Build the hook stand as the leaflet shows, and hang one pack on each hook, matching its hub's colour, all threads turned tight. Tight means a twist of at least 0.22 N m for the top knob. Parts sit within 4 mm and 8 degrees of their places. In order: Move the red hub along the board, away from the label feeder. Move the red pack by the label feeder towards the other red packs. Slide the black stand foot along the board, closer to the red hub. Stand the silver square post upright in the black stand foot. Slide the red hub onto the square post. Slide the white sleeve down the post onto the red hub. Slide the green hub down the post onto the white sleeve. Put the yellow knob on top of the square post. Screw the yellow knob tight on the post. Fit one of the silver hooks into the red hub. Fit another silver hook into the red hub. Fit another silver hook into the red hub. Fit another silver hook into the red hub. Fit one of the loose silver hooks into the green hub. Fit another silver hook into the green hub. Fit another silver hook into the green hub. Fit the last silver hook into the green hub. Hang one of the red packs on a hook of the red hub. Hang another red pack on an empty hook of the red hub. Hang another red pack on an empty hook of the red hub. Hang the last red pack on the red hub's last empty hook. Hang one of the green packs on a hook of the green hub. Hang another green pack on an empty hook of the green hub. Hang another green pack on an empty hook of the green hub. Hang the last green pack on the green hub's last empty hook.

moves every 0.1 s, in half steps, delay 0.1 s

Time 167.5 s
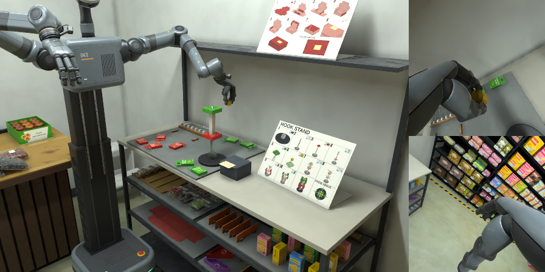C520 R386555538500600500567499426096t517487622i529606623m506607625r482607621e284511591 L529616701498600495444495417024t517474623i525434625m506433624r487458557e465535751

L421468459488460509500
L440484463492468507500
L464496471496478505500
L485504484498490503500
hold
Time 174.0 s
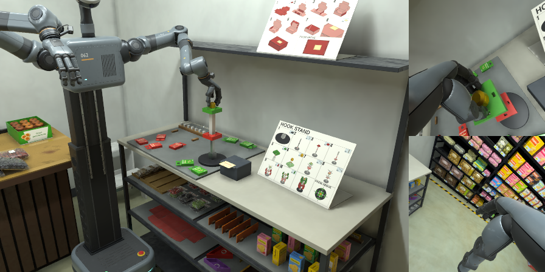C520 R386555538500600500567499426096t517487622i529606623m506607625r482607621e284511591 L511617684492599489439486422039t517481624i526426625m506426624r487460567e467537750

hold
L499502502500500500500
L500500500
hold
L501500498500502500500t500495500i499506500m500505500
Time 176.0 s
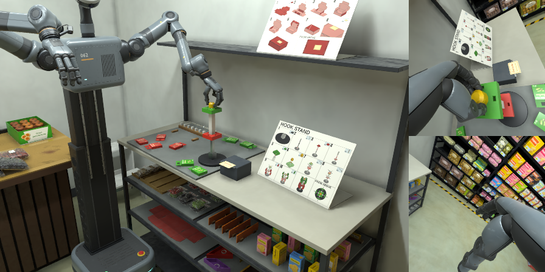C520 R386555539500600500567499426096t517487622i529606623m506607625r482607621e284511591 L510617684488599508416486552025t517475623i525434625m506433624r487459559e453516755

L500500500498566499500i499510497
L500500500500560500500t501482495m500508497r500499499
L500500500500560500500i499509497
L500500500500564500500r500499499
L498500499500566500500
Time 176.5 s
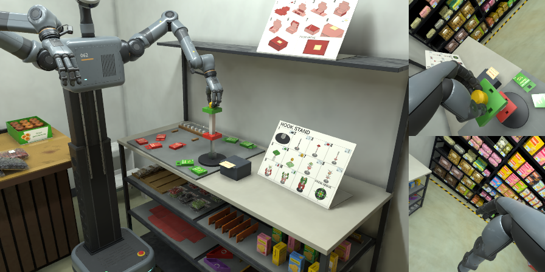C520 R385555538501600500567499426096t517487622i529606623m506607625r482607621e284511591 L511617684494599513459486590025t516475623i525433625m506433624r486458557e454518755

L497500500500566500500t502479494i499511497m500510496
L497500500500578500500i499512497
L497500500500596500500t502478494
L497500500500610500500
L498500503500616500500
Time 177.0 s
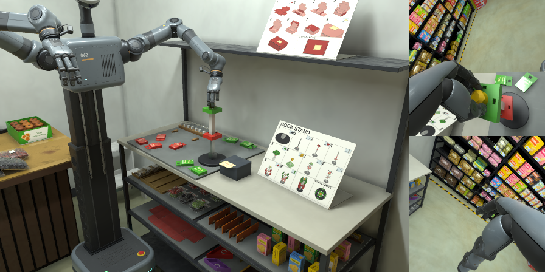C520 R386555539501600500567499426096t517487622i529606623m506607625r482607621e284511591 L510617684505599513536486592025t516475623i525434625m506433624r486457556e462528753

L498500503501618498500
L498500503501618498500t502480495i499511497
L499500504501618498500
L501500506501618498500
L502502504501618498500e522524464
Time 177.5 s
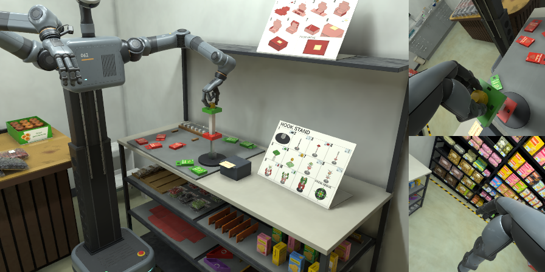C520 R386555539500600500567499426096t517487622i529606623m506607625r482607621e284511591 L510617685514599500598486510025t516475623i525434625m506433624r486457556e471542744

L502502504501618498500
L503500502502610497500t502481495i499510497m500509497
L503500502502596497500
L500500503503568500500
L500500503503532500500
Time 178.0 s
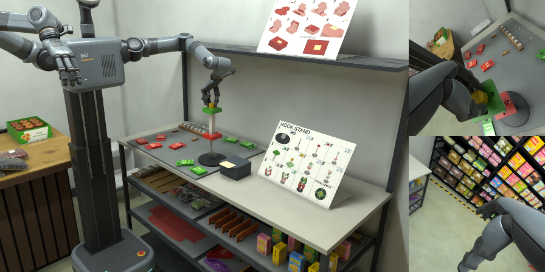C520 R386555538500600500567499426096t517487622i529606623m506607625r482607621e284511591 L511617685509599490569486429025t516475623i525434625m506433624r486457556e474545739

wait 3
Lt501490498i500505499m500504499
Lt500501500i500501500m500501500
Li500499500m500499500
Lt500501500i500498500m500498500
Lt500501500i500497500m500497500
Lt500502500i500497500m500497500
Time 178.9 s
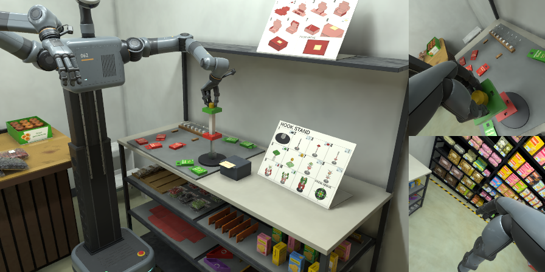C520 R386555539500600500567499426096t517487622i529606623m506607625r482607621e284511591 L511617685509599490566486426030t516478624i525431625m506431625r486457556e474545739

Lt500505500i501494500m500495500r500501504
Lt500504500r500501505
Lt500502500i500497500r500501505
Lr500501506
Lt501499500r500501505
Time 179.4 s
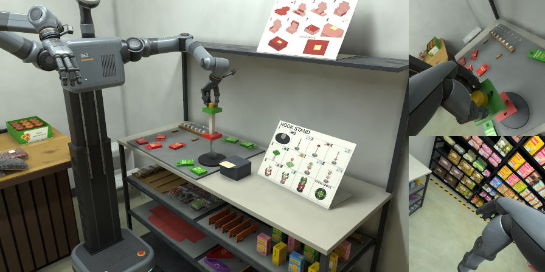C520 R386555539500600500567499426096t517487622i529606623m506607625r482607621e284511591 L511617685509599490566486426039t516482624i526426625m506426625r487459562e474545739

Lr500501504
L500500500500488500500r500500502
L498498499500466500500
L498498499500436500500r500500501
L497500500500410500500
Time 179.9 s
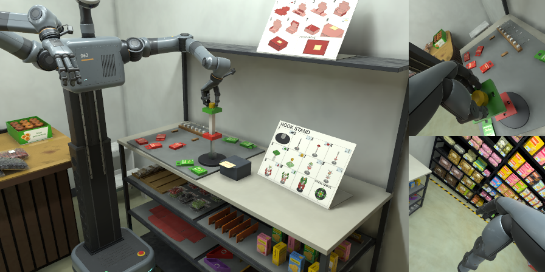C520 R386555538501600500567499426096t517487622i529606623m506607625r482607621e284511591 L511617685512599493583486446038t517481624i526426625m506426625r487460566e474545739

L498500499500394500500
L498500499500388500500
L498498499499388502500e479466532
L498498499499388502500
L500498497500386500500
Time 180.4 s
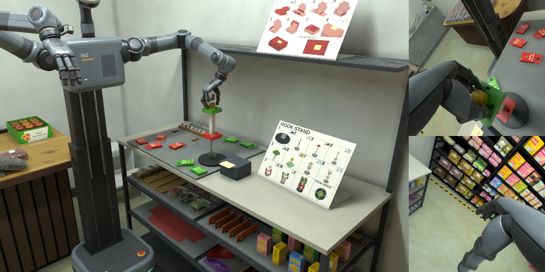C520 R386555539500600500567499426096t517487622i529606623m506607625r482607621e284511591 L510617685513599507589486542038t517481624i526426625m506426625r487460567e469538746

L500500497500388500500
L501498498498388499500
L501500498498388499500
L500500500498394499500
L500500500497408500500
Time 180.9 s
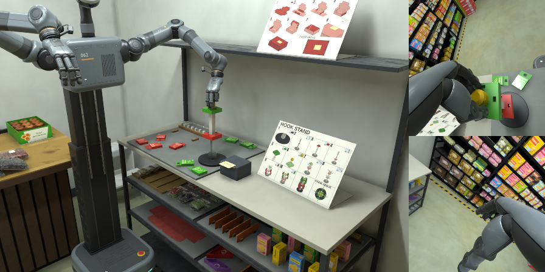C520 R386555539500600500567499426096t517487622i529606623m506607625r482607621e284511591 L510617684502599515518485597038t517481624i526426625m506426625r487460567e461527753

L502500501500418500500
L503500500500426500500
L501500498498434499500
L498500499500438500500e486480499
L498500499500440500500
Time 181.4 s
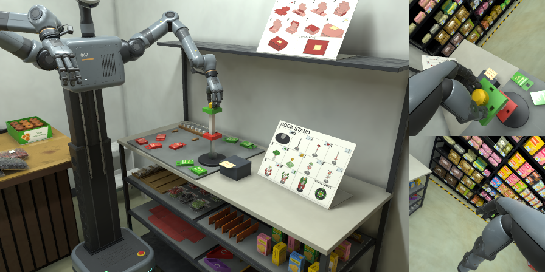C520 R386555538500600500567499426096t517487622i529606623m506607625r482607621e284511591 L511617685492599513445485582038t517481624i526426625m506426625r487460567e453516755

L500498497497438500500
L500500500499436502500
L502500501500436500500
L503500500500424500500
L503500502500404500500
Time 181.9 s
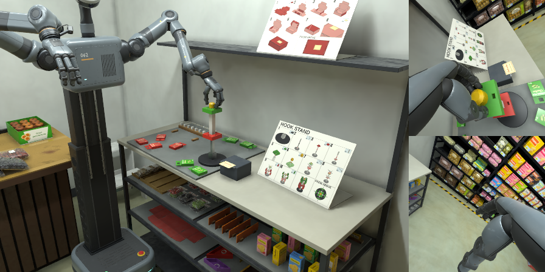C520 R386555539500600500567499426096t517487622i529606623m506607625r482607621e284511591 L511617684487599505407486535038t517481624i526426625m506426625r487460567e453517755

L503500502500392500500
L503500502500388500500
L502500501502394501500
L502500501502408501500
L499502502502436501500
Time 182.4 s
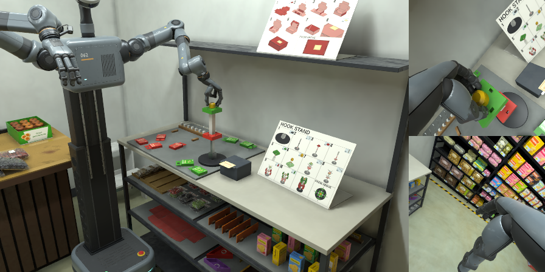C520 R386555539501600500567499426096t517487622i529606623m506607625r482607621e284511591 L511617684489599491418486444038t517481624i526426625m506426625r487460567e463532753

L497502500502470501500
hold
hold
hold
hold
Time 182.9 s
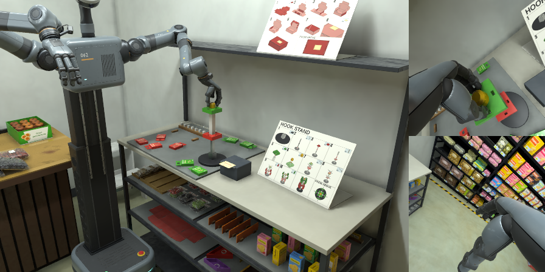C520 R385555539501600500567499426096t517487622i529606623m506607625r482607621e284511591 L511617684490599491426486434038t517481624i526426625m506426625r487460567e465535752

Lt500495500i499506500m500505500
hold
Lt500495500i499507500m500505500
Lt500501500i499506500m500505500
Lt500496499i500504499m500502499
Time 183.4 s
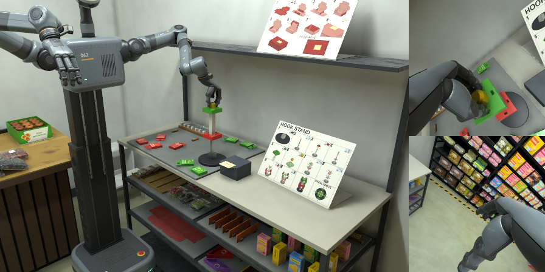C520 R386555538500600500567499426096t517487622i529606623m506607625r482607621e284511591 L511617684490599491426486434029t517477624i525432625m506432625r487460567e465535752

L500500500500504500500t501487497i499507498m500505498r500500498
L500502500500522500500t502477494i499509497m500508497r500500497
L500500500500548500500t502477494i499511497m500509497
L498500499500578500500t502477494i499512497m500510497r500500497
L498500499498600499500t502475493i499514496m500511496r500500497
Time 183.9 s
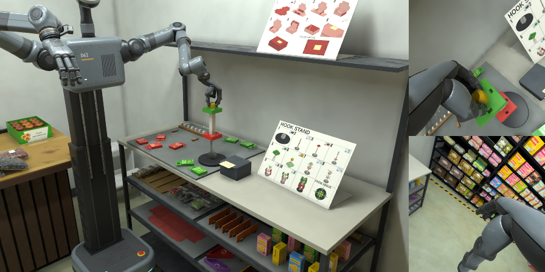C520 R386555538500600500567499426096t517487622i529606623m506607625r482607621e284511591 L511617684487599495408486463025t517475623i525433625m506433624r487460564e461528754

L497500498498610499500t502474492m500512496
L497500498498610499500r500500497e462450507
L498500499498598499500t502477493m500511496
L500500500497586500500t502478493i499513496m500510496r500500497
L500500500500578500500t502480494i499512496r500499497
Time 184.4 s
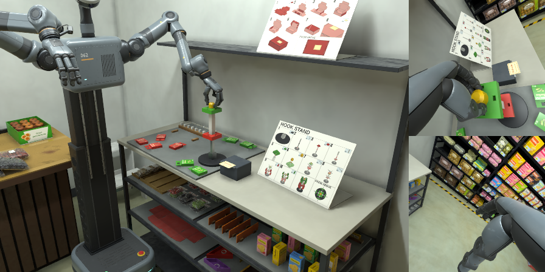C520 R386555539500600500567499426096t517487622i529606623m506607625r482607621e284511591 L510617684488599507416486552025t517475623i525433625m506433624r487460559e453516755

L500500500498568499500t502481495i499511497m500509497
L500500500498562499500
L499500502501560498500m500508497r500499499
L499500502501562498500t501486497i499509498m500506498
L497502500500568500500t501488497i499508498r500498499
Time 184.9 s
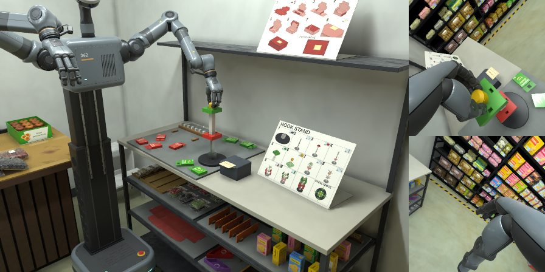C520 R385555538501600500567499426096t517487622i529606623m506607625r482607621e284511591 L510617684495599513459486590026t517475623i525433625m506433624r487458557e454518755

L497500500500572500500t501486497i499509498
L497500500500578500500t501483495i499510497m500507497
L497500500500594500500t501482495m500508497
L497500500500608500500t501483495
L499500502500612500500t501480495i499511497m500509497
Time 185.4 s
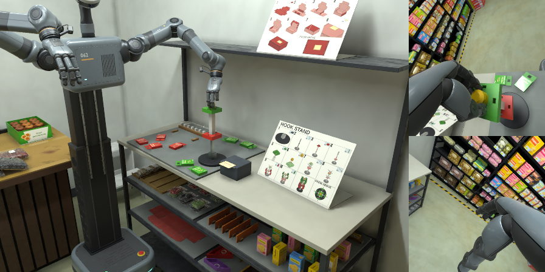C520 R386555539501600500567499426096t517487622i529606623m506607625r482607621e284511591 L510617685505599513537486592025t517475623i525433625m506433624r486457556e462528753

L500500503501614498500i499512497
L499500504501614498500t502480494
L499502504501612498500
L500502503501612498500
L502500504501614498500t502481495i499511497
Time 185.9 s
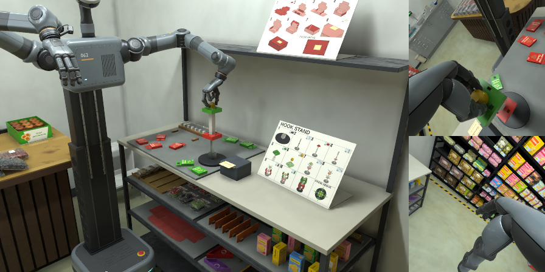C520 R386555539501600500567499426096t517487622i529606623m506607625r482607621e284511591 L510618685514599501598486513025t517475623i525433625m506433624r486457556e471542744

L505502504501614498500
L503502502502610497500
L502500501502596497500t502482495m500508497e507506488
L502500501501574498500
L502502501501540498500t502483496i499510497
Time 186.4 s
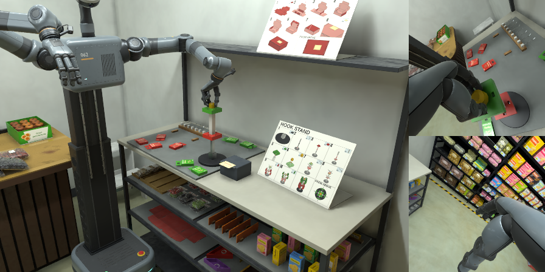C520 R386555538500600500567499426096t517487622i529606623m506607625r482607621e284510591 L511617685510599490574486434025t517475623i525433625m506433624r486457556e474546740

Lt501488497i499508498m500505498
hold
L502500501500500500500t501487497
Lt501486497m500506498
Lt501485497
Lt501490498i500505499m500504499
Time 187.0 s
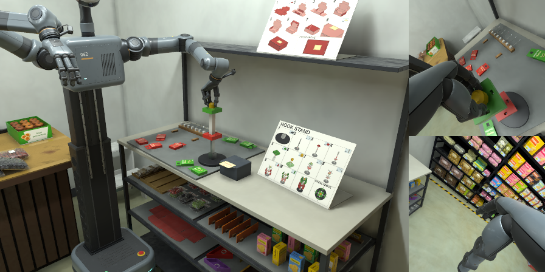C520 R386555539501600500567499426096t517487622i529606623m506607625r482607621e284510591 L511617685509599490566486426028t517477624i525432625m506433625r486457556e474546739

Lt500498500i500501500m500501500
Lt500501500i500499500m500499500
Lt500502500i500499500m500498500
Lt500502500i500498500m500498500
Lt500502500i500497500m500497500
Lt500504500i501494500m500495500r500501503
Lt500503500r500502506
Lt500501500r500503506
Li500499499r500502507
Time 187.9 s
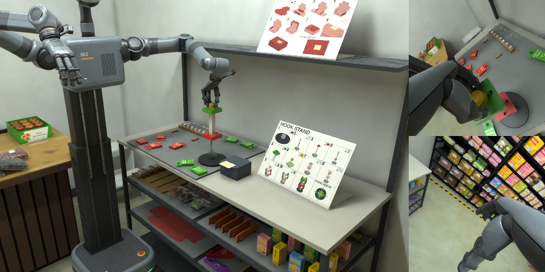C520 R386555539500600500567499426096t517487622i529606623m506607625r482607621e284510591 L511618685509599490566486426038t517481624i526426625m506427625r487459561e474546739

Lr500501505
hold
L500498500500494500500r500500502
L500498500500472500500
L498500499500446500500
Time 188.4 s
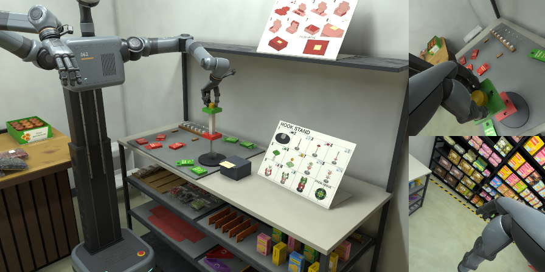C520 R386555539500600500567499426096t517487622i529606623m506607625r482607621e284510591 L511617685510599491572486433038t517480624i526426624m506426625r487460566e474546739

L497500500500416500500
L497498500500396500500
L497498500499390502500
L498500499499388502500
L498500499499386502500
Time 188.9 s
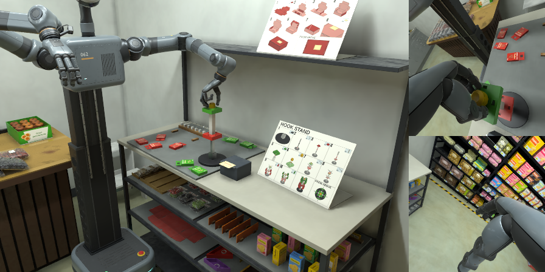C520 R386555539500600500567499426096t517487622i529606623m506607625r482607621e284510591 L511618685514599503598486517038t517480624i526426624m506426625r487460567e471542745

L498498499499388502500
L500498497500388500500
L500498497500388500500
L500500497500388500500
L501500498500392500500e456444522
